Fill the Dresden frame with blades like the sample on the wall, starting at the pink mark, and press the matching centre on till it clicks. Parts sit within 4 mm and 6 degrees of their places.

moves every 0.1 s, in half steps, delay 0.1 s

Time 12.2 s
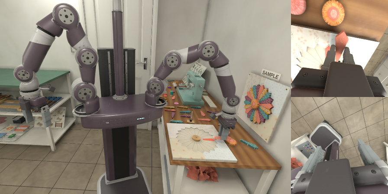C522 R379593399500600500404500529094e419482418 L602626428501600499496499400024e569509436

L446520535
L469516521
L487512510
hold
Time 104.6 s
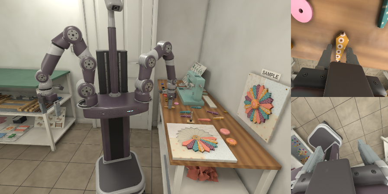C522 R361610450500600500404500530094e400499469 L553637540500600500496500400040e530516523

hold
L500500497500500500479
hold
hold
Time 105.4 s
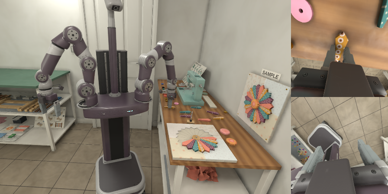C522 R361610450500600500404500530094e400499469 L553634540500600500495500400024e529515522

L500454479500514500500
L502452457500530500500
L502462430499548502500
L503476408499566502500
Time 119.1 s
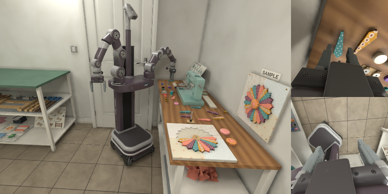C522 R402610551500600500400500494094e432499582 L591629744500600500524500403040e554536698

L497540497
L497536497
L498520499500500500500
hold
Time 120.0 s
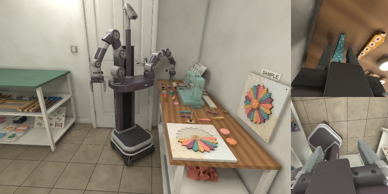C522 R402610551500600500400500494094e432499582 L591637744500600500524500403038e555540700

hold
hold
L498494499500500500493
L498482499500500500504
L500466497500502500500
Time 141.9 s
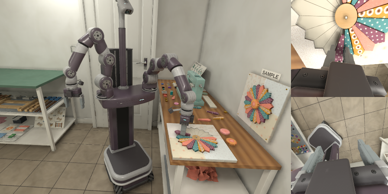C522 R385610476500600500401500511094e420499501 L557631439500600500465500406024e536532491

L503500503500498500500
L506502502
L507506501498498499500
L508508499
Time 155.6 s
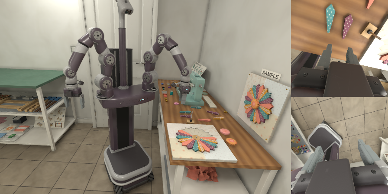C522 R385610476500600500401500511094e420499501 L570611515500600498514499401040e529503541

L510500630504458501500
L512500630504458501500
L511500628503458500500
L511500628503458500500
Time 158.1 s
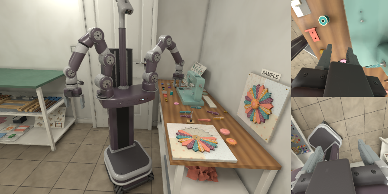C522 R386611477500600500401500511094e421499503 L578611600500600500588500453040e537506571

B474519509
B466525512
B459530515
B454534517
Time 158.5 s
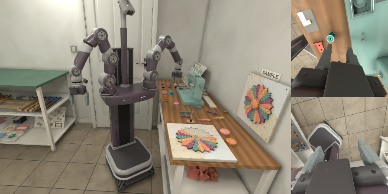C522 R390610492500600500400500507094e425499519 L579611622500600500590500456040e538506591

B450536518
L500500500 B448538519
B447538519
B448537519
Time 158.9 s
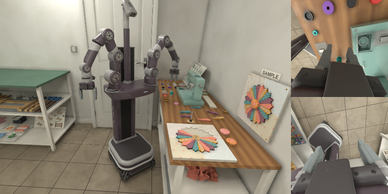C522 R397610516500600500400500502094e430499545 L578611656500600500592500462040e539506624

B451536518
B455533516
B460529514
B467525512
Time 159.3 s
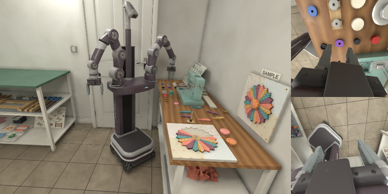C522 R402610538500600500400500497094e433499568 L575611687500600499594500466040e538506652

B475519510
B483513507
B492506503
hold
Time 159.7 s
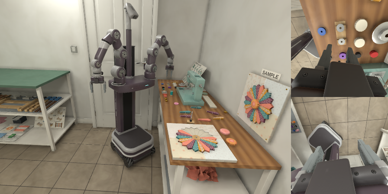C522 R403610547500600500400500494094e434499577 L573611700500600499595500468040e537506664

hold
hold
hold
L506514508500490500500
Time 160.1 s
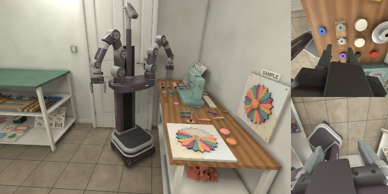C522 R403610546500600500400500494094e434499577 L574611699500600500595500469040e537506664

L512528513500476500500
L526540525500454500500
L535548538500432500500
L545544549503414500500
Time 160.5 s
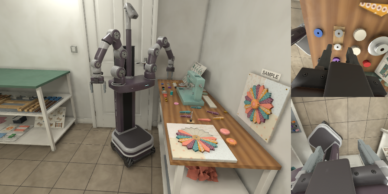C522 R403610546500600500400500494094e434499577 L579620705499600499600501502040e545513671

L552532556503404500500
L554516557501400498500
L553504558501398498500
L551502557503402500500
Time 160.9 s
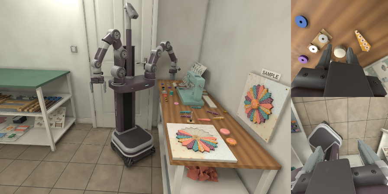C522 R403610546500600500400500494094e434499577 L590625717499600499572501569040e553522681

L548508555503406500500
L540514542504424498500
L531516532504444498500
L518514518501468498500
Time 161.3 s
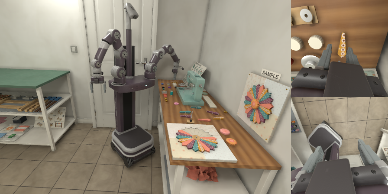C522 R404610547500600500400500494094e434499577 L599628727499600500522500598040e559532687

L506510508501486498500
hold
hold
L500498497
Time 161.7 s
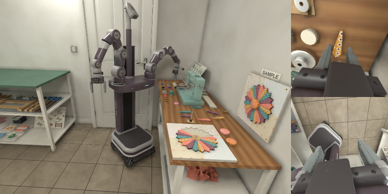C522 R403610546500600500400500494094e434499577 L600629729500600500515500599040e559533688

L500498497500500500500
L500502497
L498520496
L497536495
L498534496
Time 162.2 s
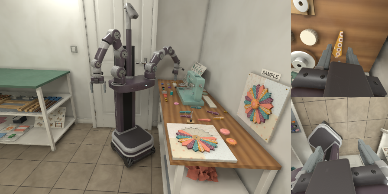C522 R403610546500600500400500494094e434499578 L600634728500600500515500599040e560536688

L500522497
hold
hold
hold
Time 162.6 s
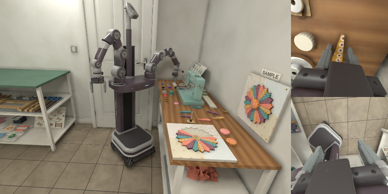C522 R403610546500600500400500494094e434499578 L600637728500600500515500599040e561537689

hold
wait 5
L500496497500500500478
hold
L498498499
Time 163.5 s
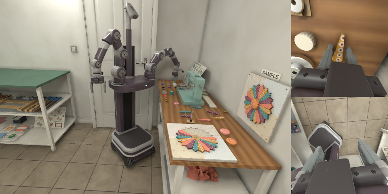C522 R403610546500600500400500494094e434499578 L600637728500600500515500599024e561537689

hold
L498484499
L500460497500500500493
L495430490500502500504
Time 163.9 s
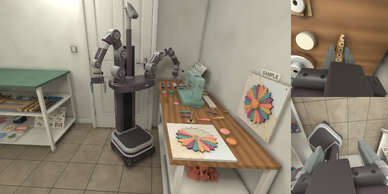C522 R404610547500600500400500494094e434499578 L600631728500600500516500599024e560535688

L489404480500506500500
L479402460500512500500
L465418436499520502500
L457448412499526502500
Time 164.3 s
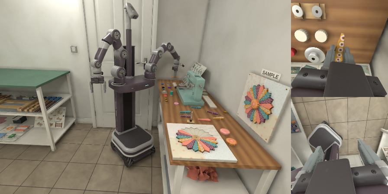C522 R403610546500600500400500494094e434499578 L595614720501600501524499597024e552519678

L453478396499532502500
L452494387499534502500
L453498383499534502500
L457500381497536503500
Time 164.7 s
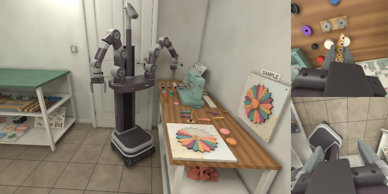C522 R403610546500600500400500494094e434499578 L584611693501600501550498586024e543508663

L463500381496536502500
L465500378497534500500
L468500378499534502500
L474500377499536502500e468482451
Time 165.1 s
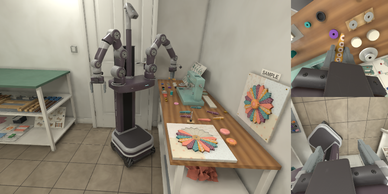C522 R403610546500600500400500494094e434499578 L577611670500600502569499573024e534503650

L479500377497536500500
L484500378496534502500
L487500378496534502500
L490500383497534500500
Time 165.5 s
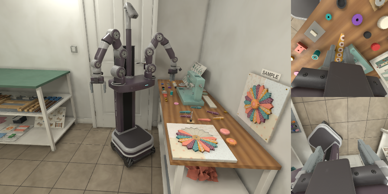C522 R403610546500600500400500494094e433499577 L573611640500600502587499549024e529501641

L495500395497530500500
L498500419496522502500
L500500445496514502500
L501500469497508500500
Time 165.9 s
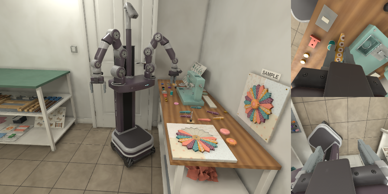C522 R403610546500600500400500494094e433499577 L573611625500600501593500536024e529501637

hold
hold
L500500500
hold
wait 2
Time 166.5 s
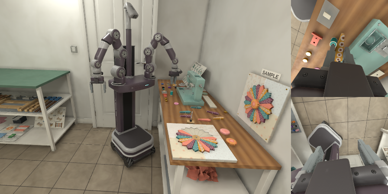C522 R403610546500600500400500494094e433499577 L573611624500600500593500536024e529501636

L502500501
L502502501
hold
hold
Le507488498
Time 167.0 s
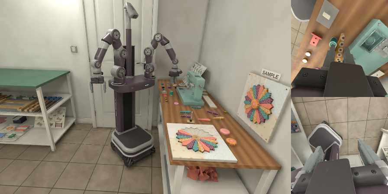C522 R403610546500600500400500494094e433499577 L573611624500600500593500536024e530501636

hold
hold
B501499500
B506496496
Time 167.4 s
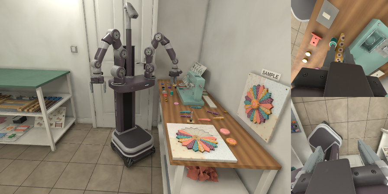C522 R403610546500600500400500494094e433499577 L573611624500600500594500535024e530501636

B514489489
B524481481
B534474475
B541468470
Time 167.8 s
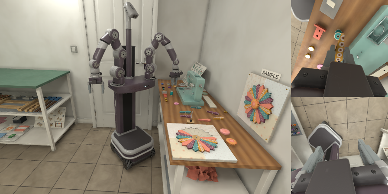C522 R399610538500600499400500500094e431499566 L573611606500600500595500531024e531501620

B545464466
B548462464
B548462464
B545463465
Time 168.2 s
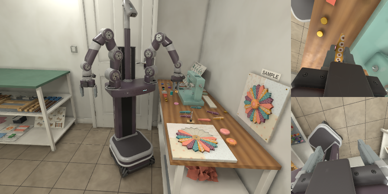C522 R389610518500600500401500510094e424499544 L569611568500600500598500520024e529501587

L499498502 B541467469
B535472474
B527479479
B518487486
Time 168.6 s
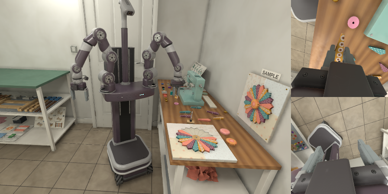C522 R380611504500600500402500519094e416499528 L563611539500600501599499512024e525501562

B508494494
B507499496
B516499491
B529498483
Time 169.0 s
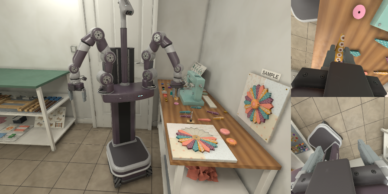C522 R379610503500600499402500521094e416499523 L563611533500600499600500509024e525501555

B541496476
B551495471
B557494467
B560494465
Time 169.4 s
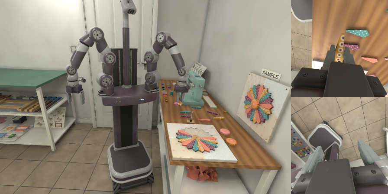C522 R380610486500600500405500531094e419499507 L567611498500600500600500499024e530501528

B562494464
B560494465
B555494467
B547495472
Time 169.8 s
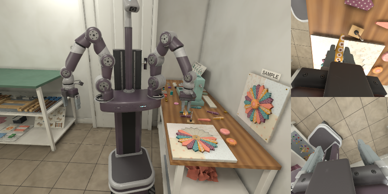C522 R380610470500600500409500541094e421499486 L566611461500600501599500489024e534501496

B538496478
B527498485
B514499492
hold
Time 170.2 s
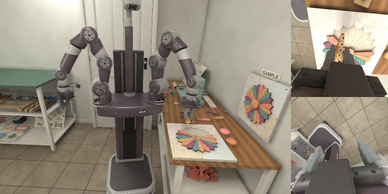C522 R379610463500600500410500544094e420499476 L565611448500600501599500485024e534500480

hold
hold
hold
hold
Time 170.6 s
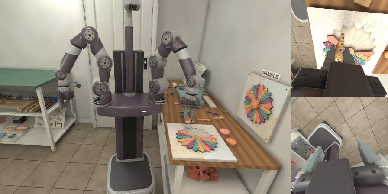C522 R379610464500600500410500544094e420499476 L565611449500600500599500485024e534501480

hold
hold
hold
L500512500500510500500
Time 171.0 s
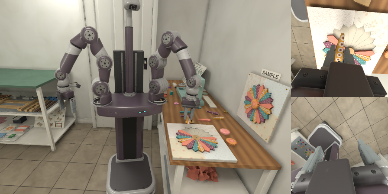C522 R379610464500600500410500544094e420499476 L565611449500600500599500485024e534501480

L500526500500524500500e520506480
L500540500500544500500e529510472
L500548500500564500500e533518468
L500544500499580502500e528520474
